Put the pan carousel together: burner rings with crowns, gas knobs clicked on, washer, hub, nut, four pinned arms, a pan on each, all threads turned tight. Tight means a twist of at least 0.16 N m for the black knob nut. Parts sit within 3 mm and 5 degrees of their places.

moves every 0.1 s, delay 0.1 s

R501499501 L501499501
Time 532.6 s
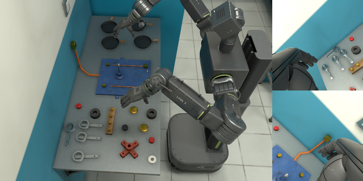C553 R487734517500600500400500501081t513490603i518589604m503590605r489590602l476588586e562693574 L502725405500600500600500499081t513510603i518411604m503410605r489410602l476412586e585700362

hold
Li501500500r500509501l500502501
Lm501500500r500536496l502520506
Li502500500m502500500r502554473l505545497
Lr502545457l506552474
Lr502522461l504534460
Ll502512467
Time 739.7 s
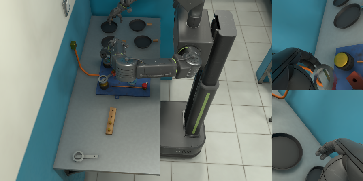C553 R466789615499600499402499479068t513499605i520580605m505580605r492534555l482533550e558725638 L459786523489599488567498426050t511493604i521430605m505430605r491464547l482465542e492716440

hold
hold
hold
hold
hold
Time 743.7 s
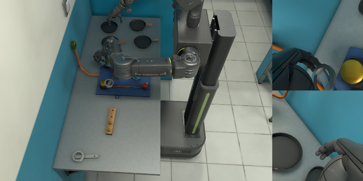C553 R466789614500600500402500479068t513499605i520580605m505580605r492534555l482533550e558725638 L447799529496599486592498460050t512492604i521429605m505430605r491464547l482465542e489729456

L494499465500467500500e500498497
L497499464499467500500e500490499
Re498499499 L500499464499467500500e500485502
L504499465499467500500e500480506
L507499466499468500500e501477506
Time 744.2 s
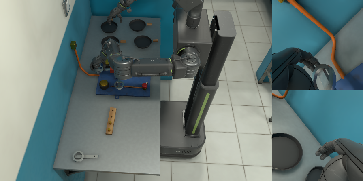C553 R466789614500600500402500479068t513499605i520580605m505580605r492534555l482533550e558725638 L445799514503599486600498509050t512492604i520429605m505430605r491464547l482465542e489727454

L510498467500469500500e501477507
L512499469500471500500e502478506
L514498473500473499500e502479509
L514499477499476499500e503480511
L513499482499480499500e502486510
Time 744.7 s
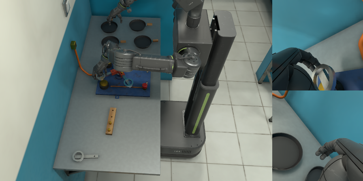C553 R466789614500600500402500479068t513499605i520580605m505580605r492534555l482533550e558725638 L449799501509599489585498552050t512492604i520429605m505430605r491464547l482465542e490717456

L511499486499484500500e502489507
L508499491e501494505
L504499495500495500500e501496503
L502499498e500500502
hold
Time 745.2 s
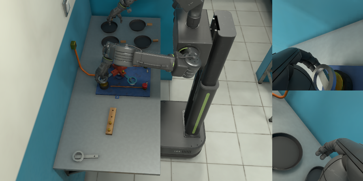C553 R466789614500600500402500479068t513499605i520580605m505580605r492534555l482533550e558725638 L453799496511599490575498567050t512492604i520429605m505430605r491464547l482465542e490712458

hold
Lt501479497i499512499m500510498
Lt500493500i500504500m500504500
Lt500501500i500499500m500499500
Lt500501500i500499500m500499500
Lt500501500i500498500m500498500
Lt500502500i500498500m500498500
Lt500506500i499494500m500495500r500501501l500501501
Lt501508500i499492500m500492500r500501504
Lt501506500i500494500m500494500r500501503l500502504
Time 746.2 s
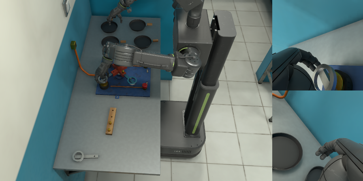C553 R466789614500600500402500479068t513499605i520580605m505580605r492534555l482533550e558725638 L453799496512599490574498567058t511496604i520425605m505426605r491464547l482465543e490712459

Lt501502500i500498500m500497500r500501506
L501498498i500501500l501501505
L502490496500502500500
L503482492500504500500r500500502l501500503
L505484480501508501500
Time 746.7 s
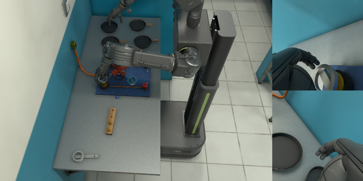C553 R466789614500600500402500479068t513499605i520580605m505580605r492534555l482533550e558725638 L453798496512599490575498566069t512502604i520420605m505420606r491466554l482467548e490711458

L507492468502513502500
L510500454502519502500e511484450
L512505445503524502500
L514507441503526501500e522502425
L515508440504526501500e531518412
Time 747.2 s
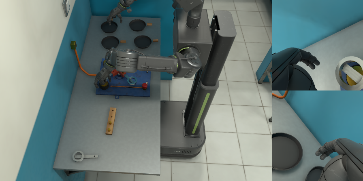C553 R466789614500600500402500479068t513499605i520580605m505580605r492534555l482533550e558725638 L455795481506599490588499548069t512502604i520421605m505420606r491466555l482467550e494704440

L515508440504526501500e542529409
L514509440504526502500e555536411
L514509440504526502500e567539418
L514508439504526501500e575538430
L513508438503525501500e578534444
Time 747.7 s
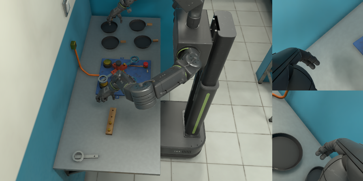C553 R466789614500600500402500479068t513499605i520580605m505580605r492534555l482533550e558725638 L461799455502600495600499508069t512502604i520421605m505420606r491466555l482467550e515716401

L512508440503525500500e570529460
L510507448503521500500e557521475
L508504460503517501500e540512485
L505502476501510501500e522506493
hold
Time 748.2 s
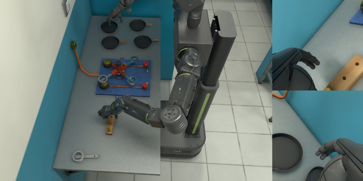C553 R466789614500600500402500479068t513499605i520580605m505580605r492534555l482533550e558725638 L466802431501600500596499473069t512502604i520421605m505420606r491466555l482467550e543727384

L501500497
hold
hold
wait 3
L501500501
hold
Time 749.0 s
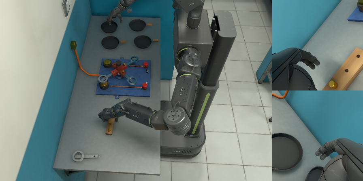C553 R466789614500600500402500479068t513499605i520580605m505580605r492534555l482533550e558725638 L466802428500600500595500470069t512502604i520421605m505420606r491466555l482467550e546728383

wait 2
L501499500t500497500i500503500m500502500
Lt500492500i500508500m500508500
Lt500488500i500512500m500512500
Lt500488500i500512500m500512500
Lt500499500i500501500m500501500
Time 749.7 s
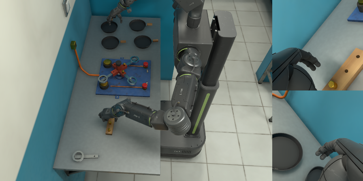C553 R466789614500600500402500479068t513499605i520580605m505580605r492534555l482533550e558725638 L466802429500600500595500470055t512495605i520428605m505427606r491466555l482467550e546728383

Lt500492500i500503500m500504499r500500499
Lt500499500i500502500m500503500r501500500
Lt500496500i500505500m500505500
Lt500496500m500502500
Lt501485497i500508499m500507498r500500498l500500499
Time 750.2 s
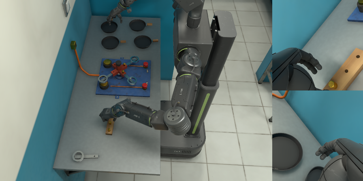C553 R466789614500600500402500479068t513499605i520580605m505580605r492534555l482533550e558725638 L466802429500600500595500470040t513487605i520435605m505435605r492466555l482467550e546728383

Lt500498500i500502500m500502500r499500500l500500501
Lt500502500i500499500m500500501
Lm500497501l500500501
hold
hold
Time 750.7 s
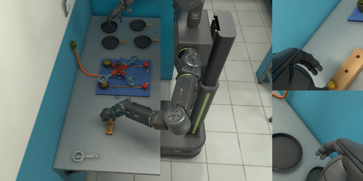C553 R466789614500600500402500479068t513499605i520580605m505580605r492534555l482533550e558725638 L466802429500600500595500470034t513483604i520437605m505437606r491466555l482467550e546728383

hold
L502507500t500495500i500505500m500505500
L502515501
L503522501501501500500t500495500i500505500m500505500
L502523501t500496500i500505500m500505500
L502520500t500496500i500505500m500505500
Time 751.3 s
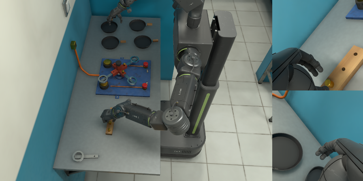C553 R466789614500600500402500479068t513499605i520580605m505580605r492534555l482533550e558725638 L467807429500600500595500469026t513480604i520441605m505441605r491466555l482467550e544728384

L501516500t500496500i500505500m500505500
L501509500t500496500i500505500m500505500
Lt500496500i500505500m500505500
L501500500t500496500i500505500m500505500
Lt500496500i500506500m500506500
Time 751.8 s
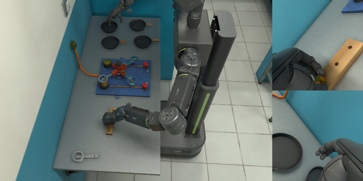C553 R466789614500600500402500479068t513499605i520580605m505580605r492534555l482533550e558725638 L467813429500600501595500469014t513475604i520449606m505448606r491466555l482467550e541730385

Lt500495500i500506500m500501500
Lt500501500i500506500m500500499
Lt500495498i499502499m500504498l500500499
Lt501490497i499503498m500507498r500500498l500500498
L501500500t501489497m500506498l501500498
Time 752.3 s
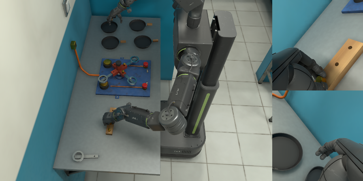C553 R466789614500600500402500479068t513499605i520580605m505580605r492534555l482533550e558725638 L467813429500600501595500469009t513474605i520454606m505450605r491466555l482467550e541730385

Lr500500498l501500498
Lt500491497r500500498l501500498
L501497500i499504498r500500498
L501485501r500500498l500500498e509501498
L501472504500501501500e512499496
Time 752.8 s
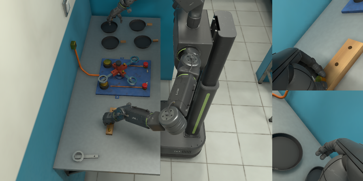C553 R466789614500600500402500479068t513499605i520580605m505580605r492534555l482533550e558725638 L467813429500600501595500469007t513472604i520453605m505451606r491466552l482467547e541730385

L501469515500503501500i499503499r500500498l500500498e506497498
L501472529500506500500e495497502
L502477545500509500500t500490497m500506497r500499498l500499498e481496506
L502479556500511500500t500492498r500499498e473496510
L502480562500513500500t500491498
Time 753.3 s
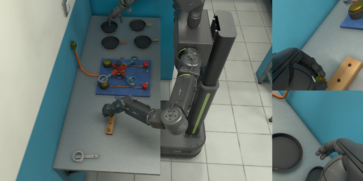C553 R466789614500600500402500479068t513499605i520580605m505580605r492534555l482533550e558725638 L467802438500600500593500463007t513472604i520453605m505451606r492466550l482467545e542729384

L502480564500513500500t500490497i499504498r500499499l500499499
L503480564500513500500t501488496m499507497r500499499
L503480564500513500500i499505498l500499499
L503480564501513500500t501488496r500499499e457488529
L503480564501513500500t500490497i499504499m500506497
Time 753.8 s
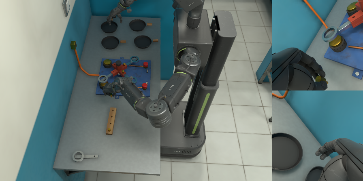C553 R466789614500600500402500479068t513499605i520580605m505580605r492534555l482533550e558725638 L468793466500600500584500446007t513472604i520453605m505451606r492465548l482465543e525727392

L502480564501513500500t500492497i499503499
L502480563500513500500t500490497i499504499
L502480562501513500500t500489496m500507497
L503482559501513501500t500488496i499505498e468489543
L503489549501510501500
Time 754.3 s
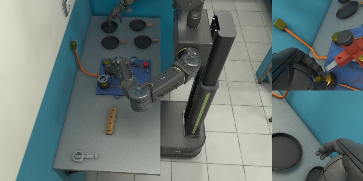C553 R466789614500600500402500479068t513499605i520580605m505580605r492534555l482533550e558725638 L468784495500600500571499430007t513472604i520453605m505451605r492464547l481465543e506721409

L502497536501508501500
L502511520
L501521508500502500500t500492498i499503500m499506498
L501519501
Li499503499
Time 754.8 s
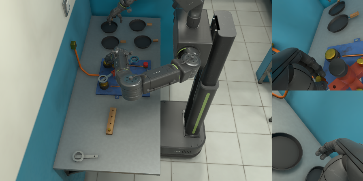C553 R466789614500600500402500479068t513499605i520580605m505580605r492534555l482533550e558725638 L469785511500600500563500422007t513472604i520453605m505451606r492464547l481465543e498722421

hold
hold
hold
hold
R501499499
hold
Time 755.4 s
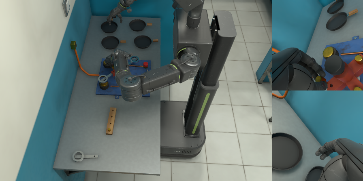C553 R466789614500600500402500479068t513499605i520580605m505580605r492534555l482533550e558725638 L468788511500600500563500422007t513472604i520453605m505451606r492464547l481465543e498723421

L501499498
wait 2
Lt499492497
hold
L501501499
L500506500
L499511500
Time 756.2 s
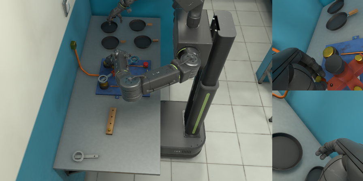C553 R466789614500600500402500479068t513499605i520580605m505580605r492534555l482533550e558725638 L468788510500600500563500422007t513472604i520454605m505451606r492464547l481465543e498723421

L499513500
L500512499501500500500
L500511499
L501510499
L501511499e498503504
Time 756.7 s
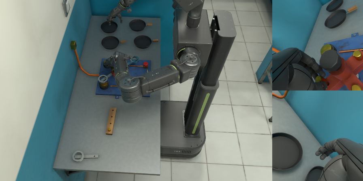C553 R466789614500600500402500479068t513499605i520580605m505580605r492534555l482533550e558725638 L468793511500600500563500422007t513472604i520454605m505451606r492464547l481465543e498727421

L501511499e499504502
L501507499
L501503499
hold
hold
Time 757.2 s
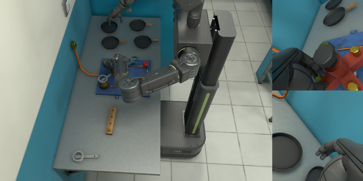C553 R466789614500600500402500479068t513499605i520580605m505580605r492534555l482533550e558725638 L468797511500600501563500422007t513472604i520454605m505451606r492464547l481465543e497729422

Lt499496499i500501500m500503499
Lt499500500i500500501m500501500
Lt500501500i500499500m500499500
Lt500501500i500498500m500498500
Lt500502500i500497499m500497500
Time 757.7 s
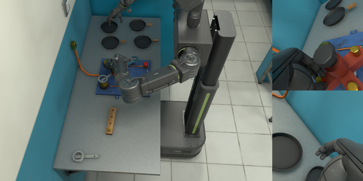C553 R466789614500600500402500479068t513499605i520580605m505580605r492534555l482533550e558725638 L468797511500600501563500422009t513474604i520453606m505451606r492464547l481465543e497729422

Lt500503500i500497500m500496500
Lt500509500i500489500m500488500r500500501l500501502
Lt500510500i500487500m500484499r500502505
Lt500507500l501502505
Lm501496500r500501503l500501502
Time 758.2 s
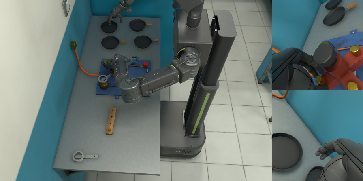C553 R466789614500600500402500479068t513499605i520580605m505580605r492534555l482533550e558725638 L468797511500600501563500422027t513481604i520443605m505440605r492465549l481466544e497729422

Lm501502500r500500502
Lr500500502l500500501
L501492499m500502500
L501480498r500500502
L499475492500498500500r500500502l500500501
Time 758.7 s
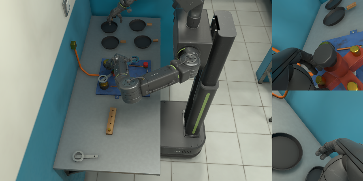C553 R466789614500600500402500479068t513499605i520580605m505580605r492534555l482533550e558725638 L468797511500600501563500422034t512484604i520438605m506437605r492466553l482467547e497728422

L496479483500497500500l500500501
L492489470500494500500l500500501
L488498456500491500500l501500502e518495472
L484504445500489500500
L483507440500488500500
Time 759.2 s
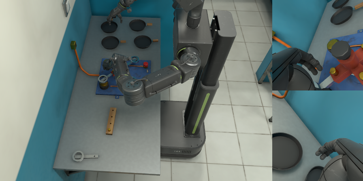C553 R466789614500600500402500479068t513499605i520580605m505580605r492534555l482533550e558725638 L465790502500600501568501427034t513484604i520438605m505437605r492466555l482467549e502724415

L482507439500488500500
L483508439499488500500
L482508439499487500500
L482507439499487500500e524501479
Re499502500 L482507439500487500500e523500481
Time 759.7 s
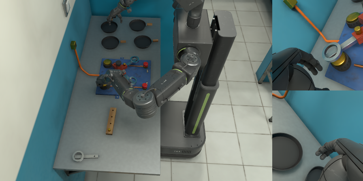C553 R466789614500600500402500479068t513499605i520580605m505580605r492534555l482533550e558725638 L457793475500600501580500441034t513484604i520438605m505437605r492466555l482467550e514725400

L483507439500488500500e521500484
L483507439500488500500
L482507440499488500500
L482507439499487500500
L482507439499487500500
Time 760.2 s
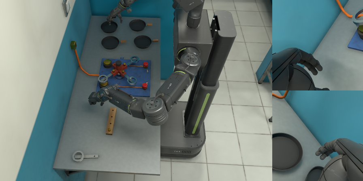C553 R466789614500600500402500479068t513499605i520580605m505580605r492534555l482533550e558725638 L448796447500600501590500457034t513484604i520438605m505437605r492466555l482467550e524726393

L482507439500487500500
L483507440500487501500e503502497
L483507440499487501500
L482506440499488501500
L482507440499488500500
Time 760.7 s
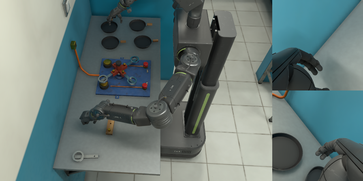C553 R466789614500600500402500479068t513499605i520580605m505580605r492534555l482533550e558725638 L440800420500600501597500476034t513484604i520438605m505437605r492466555l482467550e528728391

L482507439500488500500
L482507440499487500500
L482506440499487501500
L484506446499489501500
L487505455499491501500
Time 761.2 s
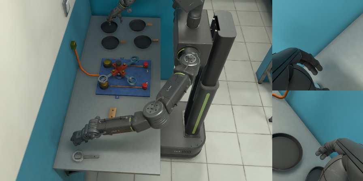C553 R466789614500600500402500479068t513499605i520580605m505580605r492534555l482533550e558725638 L432803393501600501600500495034t513484604i520438605m505437605r492466555l482467550e524732393

L491504469500493500500
hold
hold
hold
L501499501
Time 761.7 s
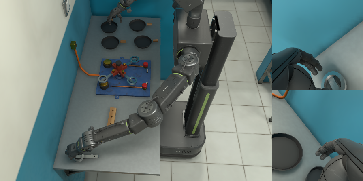C553 R466789614500600500402500479068t513499605i520580605m505580605r492534555l482533550e558725638 L428805380500600501600500504034t513484604i520438605m505437605r492466555l482467550e519737397

hold
L501501501t500506500i500494500m500494500
L501503501499500500500t500511500i500488500m500488500
L501507501t500516500i500484500m500484500
L502511502499501501500t500514500i500486500m500486500e496504503
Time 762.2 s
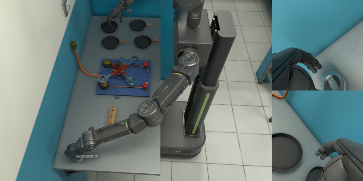C553 R466789614500600500402500479068t513499605i520580605m505580605r492534555l482533550e558725638 L428806380500600500600500504049t512491604i520430605m505429605r492466555l482467550e519737397

L502516502
L502519501
L501519500
L501516500
L501511500
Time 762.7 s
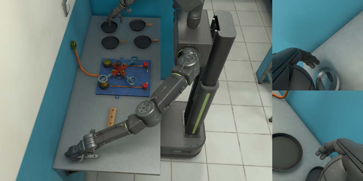C553 R466789614500600500402500479068t513499605i520580605m505580605r492534555l482533550e558726638 L428813381500600500600500503072t512503604i520419605m505418605r492466555l482467550e517740399

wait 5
L501500501
hold
Lt501500500
L501500501
hold
hold
Lt501494500i500505500m500506500
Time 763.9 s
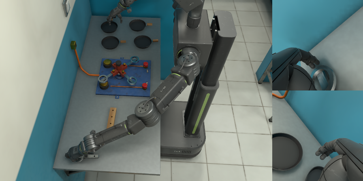C553 R466789614500600500402500479068t513499605i520580605m505580605r492534555l482533550e558726638 L428816381500600500600500503072t512503604i520419605m505418605r492466555l482467550e516743401

Lt501488500i500511500m500511500
Lt501487500i500512500m500512500
Lt500486500i500511500m500511500
Lt500492501i500502500m500503500
Lt501483500i499505500m500506499r500500498l500500498
